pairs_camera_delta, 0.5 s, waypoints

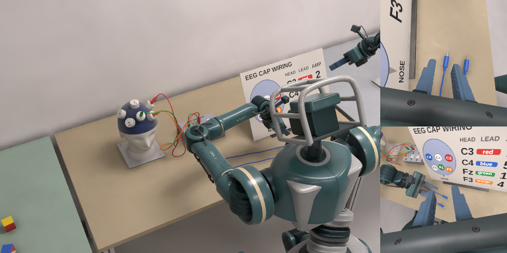R 553 -232 1749, -62 38 69, 60 -34 72, 27. L 392 13 1887, 59 46 67, 24 69 -69, 27. Base. Camera 2116, -3 -75 -66

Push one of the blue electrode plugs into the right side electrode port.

R: position x=+0 y=+0 z=+0 | L: position x=+29 y=+55 z=+48 rotation rx=-1.7 ry=+6.0 rz=-7.7 | base forward=+0 left=+0 turn_left=+0.0
